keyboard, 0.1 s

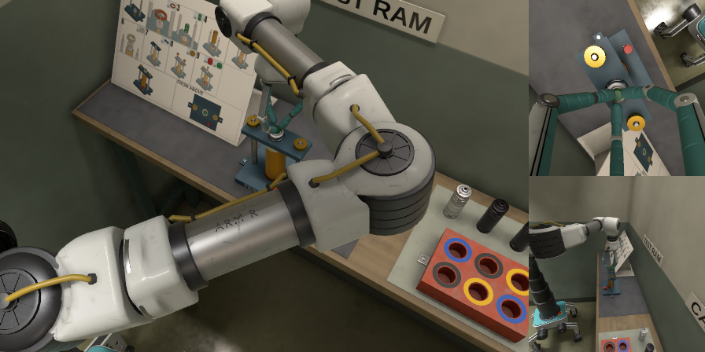R 23 742 640, 0 100 0, -100 0 4, 11, tips 0 -9 200, 11 7 199, -12 7 199. Base. Camera 938, 0 82 57, 100 0 0

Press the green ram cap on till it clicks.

> f3 x8 thumb 0 2 0 index -1 -1 0 middle 1 -1 0
